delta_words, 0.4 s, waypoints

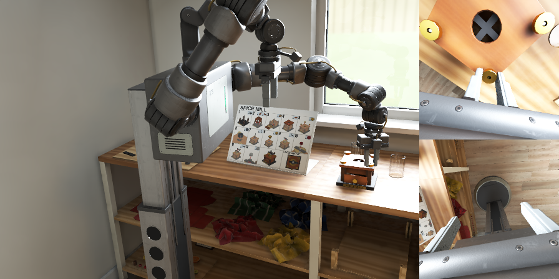R 175 288 1199, 0 100 0, -34 0 -94, 110. L 616 642 1451, 0 100 0, 100 0 2, 24. Base. Camera 755, -2 33 95, 100 6 0

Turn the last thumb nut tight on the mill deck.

R right 0 L right 0 cw 53 close 24 B500500500
